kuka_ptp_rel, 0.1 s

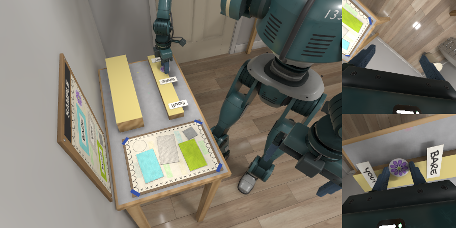R joints 19 111 -73 127 -107 36 -121, 185 -459 42, 0 0 -100, 52 86 0, 48. L joints 104 45 -95 106 -79 92 -119, 440 180 267, 0 0 -100, 0 100 0, 110. Torso joints 430. Base. Camera 752 110 728, -44 -42 -80, -67 74 -2

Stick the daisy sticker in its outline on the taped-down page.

R: PTP_REL {A1 0.22, A2 0.56, A3 0.39, A4 0.41, A5 0.76, A6 0.48, A7 0.33}
R: GRIP(39.7)
